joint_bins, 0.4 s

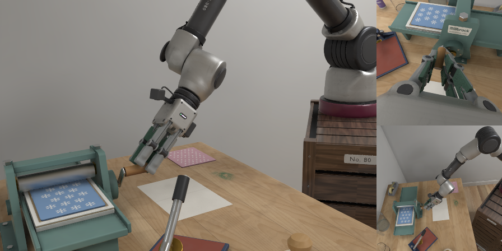R joints -45 41 102 136 12 52, 695 479 114, 39 60 -69, 69 -69 -21, 21. Camera 340 1257 412, 30 -92 -26, -95 -30 -4

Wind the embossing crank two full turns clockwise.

138 128 124 87 130 162 29
